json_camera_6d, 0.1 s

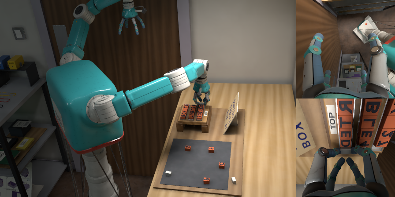R 284 15 1920, 12 81 57, -52 -44 73, 20, tips 0 -23 122, 23 0 122, 0 11 118, -11 0 118. L -91 -386 2043, 11 86 50, 44 41 -80, 126, tips 0 73 123, 73 0 123, 0 -73 123, -73 0 123. Base. Camera 1092, -11 -86 -50
{"right": {"position": [0.284, 0.015, 1.920], "rotation": [-0.846, 0.388, -0.367, -0.519, -0.437, 0.735], "gripper": 0.020, "thumb": [0.000, -0.023, 0.122], "index": [0.023, 0.000, 0.122], "middle": [0.000, 0.011, 0.118], "ring": [-0.011, 0.000, 0.118]}, "left": {"position": [-0.091, -0.386, 2.043], "rotation": [0.893, -0.303, 0.334, 0.438, 0.407, -0.802], "gripper": 0.126, "thumb": [0.000, 0.073, 0.123], "index": [0.073, 0.000, 0.123], "middle": [0.000, -0.073, 0.123], "ring": [-0.073, 0.000, 0.123]}, "base": [0.000, 0.000, 0.000]}

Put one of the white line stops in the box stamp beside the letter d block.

{"right": {"position": [0.285, 0.018, 1.921], "rotation": [-0.846, 0.388, -0.366, -0.519, -0.437, 0.735], "gripper": 0.006, "thumb": [0.000, -0.015, 0.120], "index": [0.011, 0.000, 0.118], "middle": [0.000, 0.011, 0.118], "ring": [-0.011, 0.000, 0.118]}, "left": {"position": [-0.091, -0.386, 2.043], "rotation": [0.893, -0.303, 0.333, 0.438, 0.407, -0.801], "gripper": 0.126, "thumb": [0.000, 0.073, 0.123], "index": [0.073, 0.000, 0.123], "middle": [0.000, -0.073, 0.123], "ring": [-0.073, 0.000, 0.123]}, "base": [0.000, 0.000, 0.000]}
